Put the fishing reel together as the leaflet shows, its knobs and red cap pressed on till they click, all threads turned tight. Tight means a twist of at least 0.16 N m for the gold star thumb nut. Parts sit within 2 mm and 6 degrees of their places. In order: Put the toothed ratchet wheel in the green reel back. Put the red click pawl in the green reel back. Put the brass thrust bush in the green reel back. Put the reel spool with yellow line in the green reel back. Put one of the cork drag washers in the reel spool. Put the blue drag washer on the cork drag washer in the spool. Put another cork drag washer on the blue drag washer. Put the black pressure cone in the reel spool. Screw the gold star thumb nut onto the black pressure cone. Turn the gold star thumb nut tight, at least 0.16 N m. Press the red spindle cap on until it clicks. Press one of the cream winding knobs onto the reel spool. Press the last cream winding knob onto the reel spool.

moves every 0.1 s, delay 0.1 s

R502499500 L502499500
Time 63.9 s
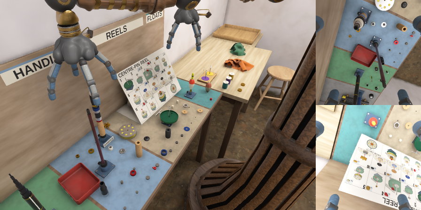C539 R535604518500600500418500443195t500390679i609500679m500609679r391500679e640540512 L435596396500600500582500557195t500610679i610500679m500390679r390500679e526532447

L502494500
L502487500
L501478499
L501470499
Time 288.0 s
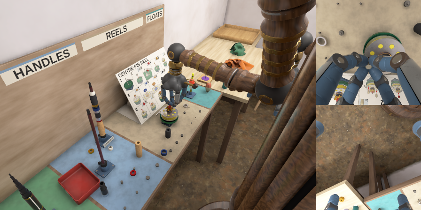C539 R639644441500600500405500531195t500390679i609500679m500609679r391500679e701589359 L519663456500600500521500402008t500515678i514500679m500487679r486500679e593590382

L500502499
L500502499
hold
L500500499
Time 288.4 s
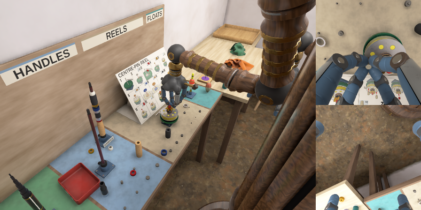C539 R639644441500600500405500531195t500390679i609500679m500609679r391500679e701589359 L519664456500600500521500402008t500515678i514500679m500487679r486500679e593590382

L500500499
hold
Lt500493496i489500494m500511493r511500494
Lt500498499i496500498m500504498r504500498
L500498499t500501500i501500500m500499500r499500500
L500496499t500501500i501500500m500499500r499500500
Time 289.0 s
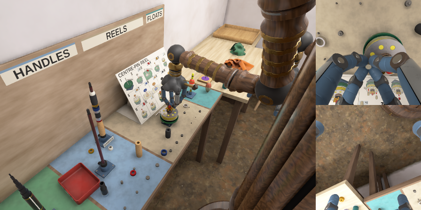C539 R639644441500600500405500531195t500390679i609500679m500609679r391500679e701589359 L519664456500600500521500402009t500515678i514500679m500486679r486500679e593590382

L500494499t500502500i502500500m500498500r498500500
L500492499t500502500m500498500r498500500
L500491499i502500499r498500499
L500493499m500498500
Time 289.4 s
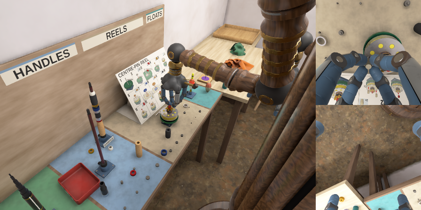C539 R639644441500600500405500531195t500390679i609500679m500609679r391500679e701589359 L519663456500600500521500402013t500517679i516500679m500484679r484500679e593590382

Li502500500m500498500r498500500
hold
hold
Lt500495500i496500500m500506499r504500500
hold
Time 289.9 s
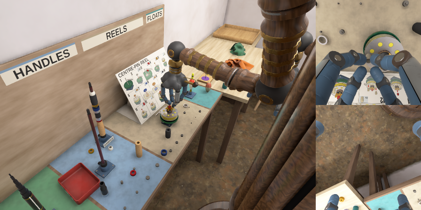C539 R639644441500600500405500531195t500390679i609500679m500609679r391500679e701589359 L519661456500600500521500402017t500518679i518500679m500482679r482500679e593590383

Lt500495500i495500500r505500500
Lt500495500i495500500m500505500r505500500
Lt500495500i495500500m500504500r505500500
Lt500495500i494500500m500505500r506500500
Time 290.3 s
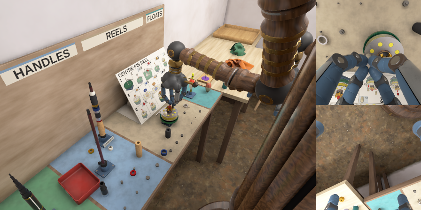C539 R639644441500600500405500531195t500390679i609500679m500609679r391500679e701589359 L519661456500600500521500402005t500512679i514500679m500487679r486500679e593590383

Lt500495499i493500499m500506499r507500499
Lt500497498i496500498m500504498r504500498
L500501499t500493496i491500495m500508495r509500495
L500503499m500508495
